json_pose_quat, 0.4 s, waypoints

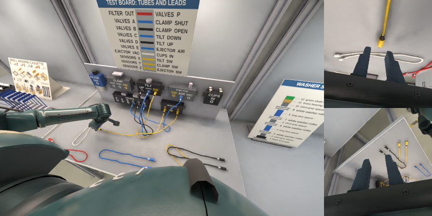R 261 -437 281, 19 34 -92, -88 47 -1, 28. L 386 497 50, 7 57 -82, -100 10 -1, 28. Base. Head 15 45. Camera 108 21 590, 68 18 -71, 26 -97 0
{"right": {"position": [0.261, -0.437, 0.281], "rotation": [0.174, -0.503, 0.841, 0.099], "gripper": 0.028}, "left": {"position": [0.386, 0.497, 0.050], "rotation": [0.227, -0.642, 0.706, 0.197], "gripper": 0.028}, "base": [0.000, 0.000, 0.000], "head": [0.262, 0.785]}

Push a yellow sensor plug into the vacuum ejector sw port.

{"right": {"rotation": [0.171, -0.502, 0.842, 0.099]}, "left": {"position": [0.383, 0.504, 0.030], "rotation": [0.225, -0.656, 0.690, 0.206]}}
